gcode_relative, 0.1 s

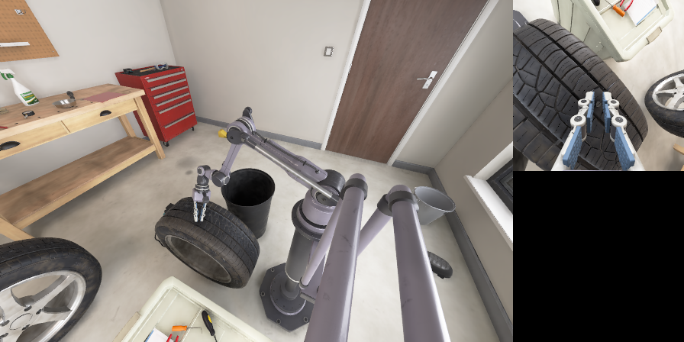R 507 77 680, -5 49 -87, 63 69 36, 13. Camera 37 403 1396, 33 -69 -64, -90 -43 0

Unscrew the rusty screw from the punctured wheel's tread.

G91 G1 X0.0 Y0.0 Z0.0 A0.0 B0.0 C0.0 S8.0
